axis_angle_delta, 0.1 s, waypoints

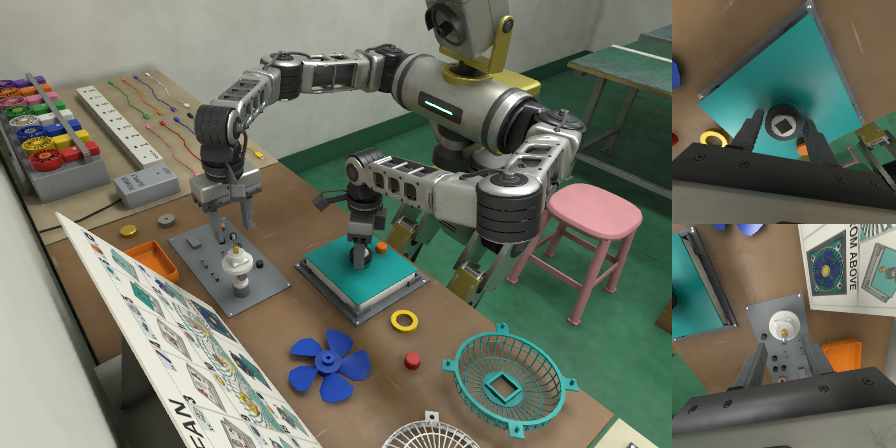R 571 -61 173, -1 0 -100, 100 1 -1, 49. L 341 41 65, 0 0 -100, -73 -68 0, 55. Base. Camera 845 585 718, -49 -61 -62, -79 61 2

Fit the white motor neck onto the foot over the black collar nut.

right position: -0.1 0.1 0.1; rotation: -0.30 -0.77 0.56 0.5
left position: 0.0 0.0 0.1; rotation: 0.00 0.00 1.00 26.5
base: 0.0 0.0 0.0
